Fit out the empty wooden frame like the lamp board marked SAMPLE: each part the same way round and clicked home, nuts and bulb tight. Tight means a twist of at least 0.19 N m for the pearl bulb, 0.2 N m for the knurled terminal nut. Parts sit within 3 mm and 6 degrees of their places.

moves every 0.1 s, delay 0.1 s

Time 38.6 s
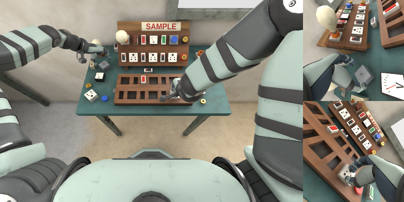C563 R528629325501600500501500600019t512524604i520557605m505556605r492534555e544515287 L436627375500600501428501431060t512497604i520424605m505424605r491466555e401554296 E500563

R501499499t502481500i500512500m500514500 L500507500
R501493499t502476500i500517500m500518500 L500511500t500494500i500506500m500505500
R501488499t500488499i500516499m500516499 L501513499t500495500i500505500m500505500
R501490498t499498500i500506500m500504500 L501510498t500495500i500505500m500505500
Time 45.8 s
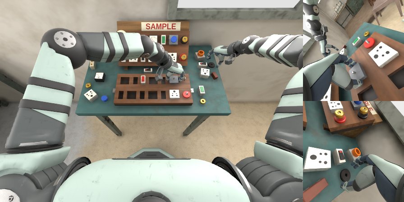C563 R584634377501600501450500586054t513506604i520572605m505573605r492534555e591549297 L529631347501600502401501487037t508486604i521437605m506435604r491464546e449554311 E500563

R500507503499501500500t500505500i500495500m500495500 L496507500499508501500t502488498i499505499m499506499
R499510502t500505500 L497503500499510501500t499500500i501500500m500501500
R499510501t500505500i500495500m500495500 L497500499500510500500t498500500i500500499m500499500
R499508499t500504500i500495500m500495500 L497499499t497500500i500501500
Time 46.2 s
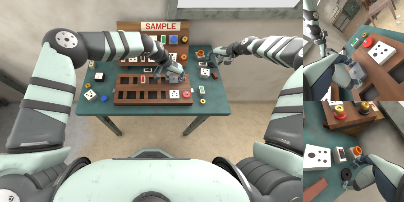C563 R584637377501600499450501587046t513510604i520569605m505569605r492534555e590551297 L528631346501600501400501496040t510487604i521435605m506434605r491464546e450554310 E500563

R499504498t500504500i500495500m500495500 Lt498500500i500501500m500499500
R499501498t500504500i500495500m500495500 L498499498500501501500t499502499i500499500m500498500
R499501498t500504500i500495500m500495500 Lt501507499i500495500m500493500r500501503
R499501498t500504500i500495500m500495500 Lt503507500i499493500m500491500r500501504
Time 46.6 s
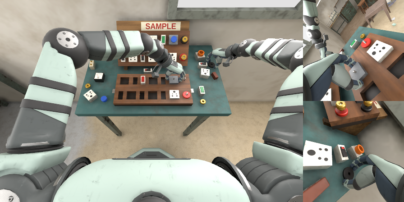C563 R584639377501600500450500587037t513514605i520563605m505564605r492534555e590552297 L528630346501600501400501501043t508488604i521432605m506432605r491464546e450554310 E500563

Rt500505500i500495500m500495500 Lt504504500i499493500m499494500r500501504
Rt500499500i500500499m500495500 Lt503501501i499498500m499499500r500501505
Rt500504499i500498499m500499499 Li500502500m500502500r500501504
Rt501511498i500495499m500496498r500500498 Lm500503500r500501504
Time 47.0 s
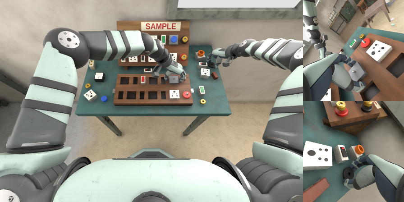C563 R584639377501600500450500587033t513514605i520561606m505559606r492534555e590552297 L528631346500600501400500501056t511494604i520426605m505425605r492465551e451554310 E500563

Rt501519496i499491499m500494498 Lt501499500m500503500
R499499498t502520495i499491498m500492497r500500497 L499498499t501502500i500498500m500499500
R499490499i499490498m500491497 L498489499t501503500i500496500m500497500
R499479499t501516497i499491498m500492498r500500498 L494479499500498500500
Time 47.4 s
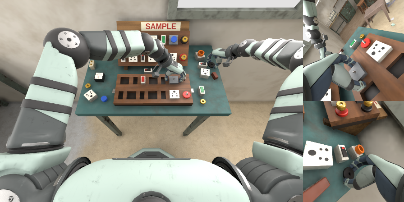C563 R584639377501600500450501587030t513517604i520560605m505559605r492534553e590551297 L528630346500600501400500501055t512494604i520427605m505427605r492466555e450553310 E500563

R496471497t501513498i499493499m500493498r500500498 L482475500500492500500e479487497
R493469494r500500498 L467478501500485500500
R484470488r500500498 L451484503500479500500
R474473482r500500498 L442489504500474500500
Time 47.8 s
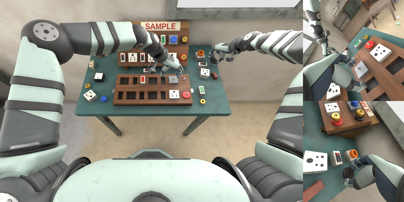C563 R582627376501600500451501587030t513516604i520560605m505559605r492534551e589541293 L518621347500600501401500486059t513496604i520424605m505424605r492466555e435546307 E500563

R466478475 L438494504500472500500
R462483472500499500500r500501498e494473485 L438497504500472500500e451498483
R461489470t501515497i499492498 L438500504500472500500
R460492470t501517496m500492497 L439501504500472500500
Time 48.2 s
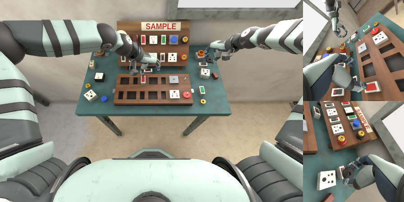C563 R571620367501600500450501587030t513516605i520560606m505559605r492534549e588530288 L495619349500600501412500452059t513497604i520424605m505424605r492466555e419544302 E500563

R459495470t501518496i499491498m500491497r500501499 L439503505500472500500
R459499470t501519495i498490498 L439504505500472500500
R461503471r500501499 L438506505500471500500e470508480
R465507474t501516496i498492498m500493498 L440507504500472500500e474510481
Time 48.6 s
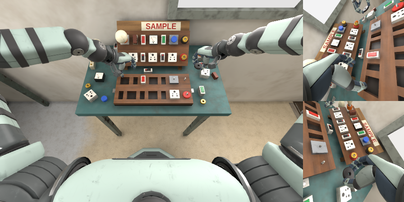C563 R554618355501600500450501587030t513516604i520559605m505558605r492536547e583521284 L469620352501600501440501420060t513497604i520424605m505424605r492466555e403544293 E500563

R474511480t501514497i499493498 L441509504500473501500e479509483
R483514486t501513497m500494498 L443511504500473501500
R492512493 L452511504500477501500
R498508498 L463512503500483501500
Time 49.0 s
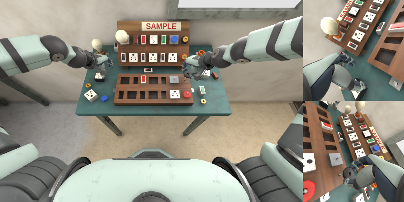C563 R542622346501600500450501587030t513516604i520560605m505559605r492536547e578520285 L443624355501600501477501403060t513497604i520424605m505424605r492466555e393548285 E500563

R501504499 L478511501500490500500
R501501499 L491509500501495500500
L498505499
hold
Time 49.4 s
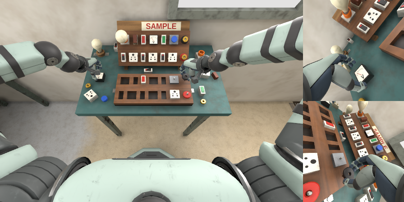C563 R542625346501600500450501587030t513516604i520559605m505559605r492536547e578521287 L432629356500600501495501400060t513497604i520424605m505424605r492466555e390550283 E500563

hold
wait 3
R502500500 L502499500
L503499500
hold
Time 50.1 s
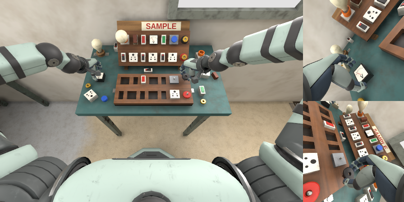C563 R542625346501600500450501587030t513516604i520559605m505559605r492536547e578521287 L433629356500600501495501400060t513497604i520424605m505424605r492466555e390550283 E500563

hold
hold
R501501499501500501500
R501504499501500502500
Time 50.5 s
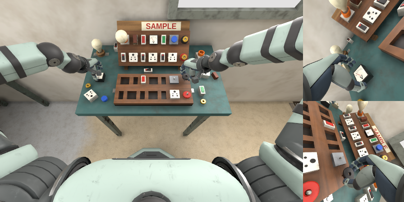C563 R542625346501600500450500587030t513516604i520559605m505559605r492536547e578522287 L433629356500600501495501400060t513497604i520424605m505424605r492466555e391550283 E500563

R501506499501500502500
R501506499
hold
hold
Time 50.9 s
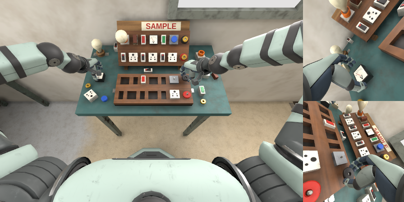C563 R542627346499600501450499587030t513516604i520559605m505559605r492536547e579523288 L433629356500600501495501400060t513497604i520424605m505424605r492466555e390550283 E500563

hold
R500503499
R500507499
R500509499 L500500499
R500509499
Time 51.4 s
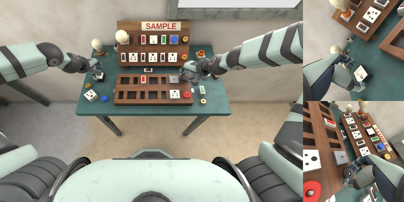C563 R542629346499600501450499587030t513516604i520559605m505559605r492536547e579525289 L433629356500600501495501400060t513497604i520424605m505424605r492466555e390550283 E500563

R501506499
R501503499
R501501499
hold
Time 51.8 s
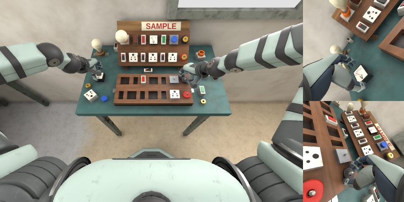C563 R542632346499600501450498587030t513516604i520559605m505558605r492536547e579526290 L433629356500600501495501400060t513497604i520424605m505424605r492466555e390550283 E500563

hold
R501499498t500507499i500497499m500497499 L501502499t500496500i500505500m500504500
Rt500500501i500499500m500499500 L501505499t500494500i500507500m500505500
Rt500499500i500501500m500501500 L500508499m500505500
L500509499t500495500i500506500m500505500
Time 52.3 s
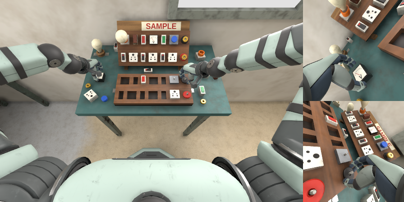C563 R542631346499600501450499587032t513515604i520560605m505559605r492536547e579526290 L433630356500600501495501400053t513494604i520428605m505427605r492466555e390551284 E500563

Rt500500499i500501500m500501500 L501507499t500495500i500505500m500505500
Rt500499500i500501500m500501500 L501504499i500505500m500505500
Rt500495500i500505500m500506500 L501501499500500500500t500496500i500505500m500505500
Rt500494500i499507500m500508500r500499504 L500500499t500501500i499500500m500505500
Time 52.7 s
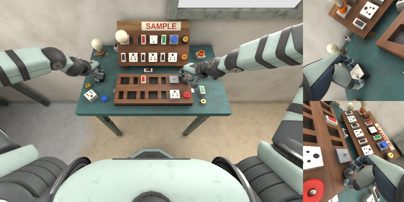C563 R542631346499600501450499587034t513514604i520562605m505560605r492536547e579526290 L433634356500600501495501400042t513489604i520434605m505433605r492466555e391552284 E500563

Rt500496500r500498505 Lt500496500i499502500m500501500
R500499499t500499500r500498506 Lt501486498i499506499m500504499r500500498
Ri500501500r500499505 Lt502476496i499510499m500508498
Lt502475494i499512498m499510497r500500497
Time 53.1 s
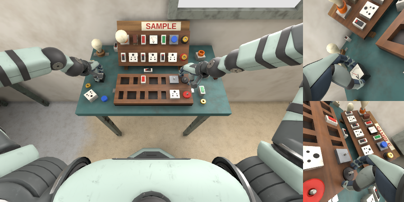C563 R542631346499600501450499587046t513509604i520568605m505568605r492534552e579526290 L433634356500600501495501400040t513488604i520435605m505435605r492466554e391552285 E500563

R501498499t500499500i500501500m500501500r500500502 L501498499t502475494i499513498m499512497
R501494499t500496500i500505500m500505500 L507490499i499514498r500500498
R501490499500501500500t500494500i500507500m500507500r500500501 L516481498t501476494r500500498
R503488498500503500500 L531476496500500500500i499514497r500500498
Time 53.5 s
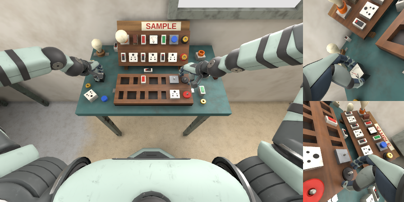C563 R542630345499600501450499587051t513508604i520571605m505571605r492534555e580525289 L435631356500600501495501400038t513486605i520435605m505435605r492466552e392550285 E500563

R506488496500504500500 L545477494e526484520
R510490493500506500500 L555480493500499500500r500499498e535484526
R514491490500509500500t500499500 L558484493e542483527
R518493487500513500500 L558487492500499500500e548485526
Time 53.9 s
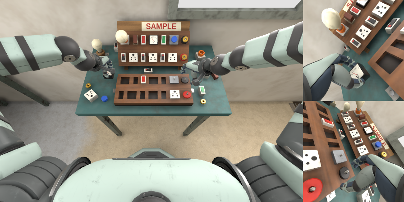C563 R545626344499600501457499590059t513504604i520575605m505575605r492534556e580521285 L454623354501600501496501400038t512487605i520436605m505436605r492466549e406543294 E500563

R521496485500516500500 L558489492t502475494r500499498e551487523
R521499484499516499500 L558492492500499500500e554489520
R521502484499516499500 L559494492e556494518
R519505486500515499500 L558498492500499500500e556498514
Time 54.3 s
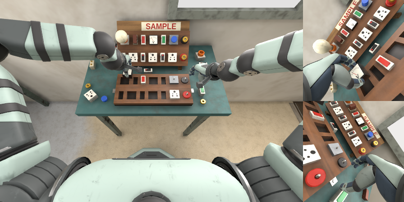C563 R554624338500600501478500598060t513503604i520575605m505575605r492534556e581517280 L479619350500600501497501400038t512487605i520436605m505436605r492465547e428538303 E500563

R517506487500513499500 L555502493500499500500e555503511
R513506490499510499500 L544508494
R509506492499507500500 L532511495
R505507495500504500500 L516512497
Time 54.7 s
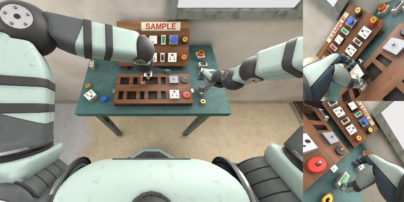C563 R560627333501600500495500600060t513503604i520575605m505575605r492534556e581517280 L499620347500600500498500400038t512487605i520436605m505436605r492465547e444539305 E500563

R502507497500502500500 L505510499
R499505498 L500506499
R499502499
hold
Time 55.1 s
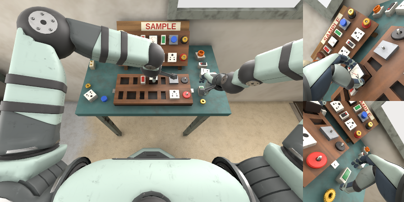C563 R562630332501600500499500600060t513503604i520575605m505575605r492534556e582519282 L504625347501600500498500400038t512487605i520436605m505436605r492465547e450542306 E500563

hold
hold
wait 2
L498499499
R498499499 L497499499
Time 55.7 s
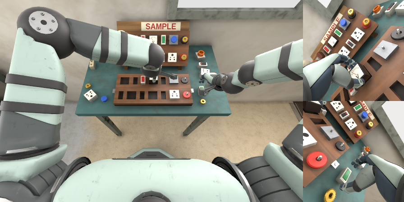C563 R562630332501600500499500600060t513503604i520575605m505575605r492534556e582519282 L504625347501600501498501400038t512487605i520436605m505436605r492465547e450542306 E500563

hold
hold
hold
L499502499500498499500
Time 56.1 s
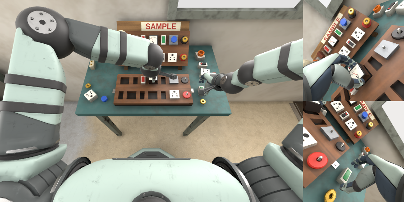C563 R561630332501600500499500600060t513503604i520575605m505575605r492534556e582519282 L503625347501600501498501400038t512487605i520436605m505436605r492465547e449541306 E500563

L499504499500498498500
L499505499
L499504499
L499503499
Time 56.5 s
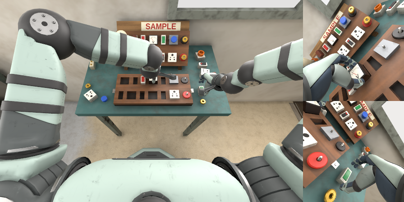C563 R561630332501600500499500600060t513503604i520575605m505575605r492534556e582519282 L503627347502600500500500400038t512487605i520436605m505436605r492465547e449543307 E500563

L499502499
hold
L499500499
L499500499500499500500
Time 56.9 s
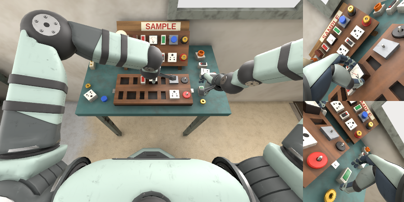C563 R561630332501600500499500600060t513503604i520575605m505575605r492534556e582519282 L503628347502600501500501400038t512487605i520436605m505436605r492465547e449543307 E500563

hold
hold
L499503499500493501500t502471492i499515497m500514496r500499500
L499506498500487501500t503461485i498521494m500519493
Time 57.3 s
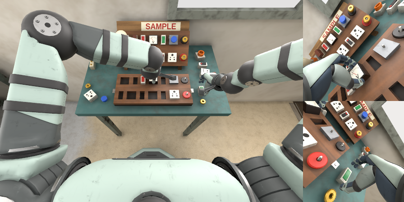C563 R561630332501600500499500600060t513503604i520575605m505575605r492534556e582519282 L503628347502600501502500400038t512487605i520436605m505436605r492465547e449543307 E500563

R499500499 L499507498500487501500t504459484m499520493
L498509498500491501500t506458483i498523494m499522492
L497508498499495501500e511502499
L496506498e507498498
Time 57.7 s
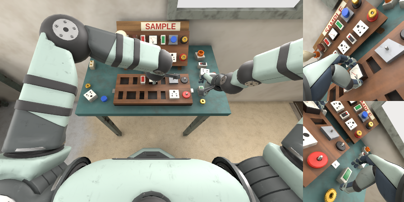C563 R561630332501600500499500600060t513503604i520575605m505575605r492534556e581519282 L503630347501600501518501402037t508486604i521437605m507435605r492464547e457545307 E500563

L497508498t510458483m497523492e505501499
L497510498
R499499500 L496512498t511458483
L496514497t509458482m499522492
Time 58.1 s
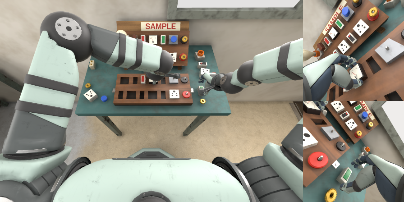C563 R561630332501600500499500600060t513503604i520575605m505575605r492534556e581519283 L504630348501600501518501402037t508486604i522438605m505435605r492464547e458544307 E500563

L496515497
L496514497
hold
hold
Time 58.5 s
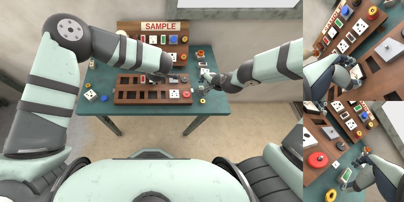C563 R561630333501600500499500600060t513503604i520575605m505575605r492534556e581519283 L504631348501600502518501402037t508486604i522438605m506435605r492464547e458544307 E500563

hold
R500503501500501499500t500505500i500497500m500496500 L496510497498505501500t504477495i498511498m499512497
R500506502t500506500i500495500m500495500 L496506497498511501500t500499500i500500501m500500501
R499508501t500506500i500495500m500495500 L497502497499513501500t499500500i500499500m500499500
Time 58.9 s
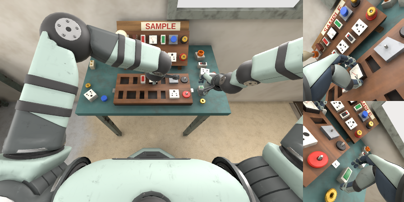C563 R561631333501600500500500600056t513505604i520574605m505574605r492534556e581519284 L503631348501600501513501401038t509487604i521437605m506435605r492464547e457544307 E500563

R499509500t500505500i500495500m500495500 L498499497500513501500t498500500
R500507499t500505500i500495500m500495500 L499499497500508500500t498500500i500500499m500499500
R500504498t500505500i500495500m500495500 Li500501500m500499500
R499502498t500504500i500495500m500495500 Lt499504499i500497500m500495500
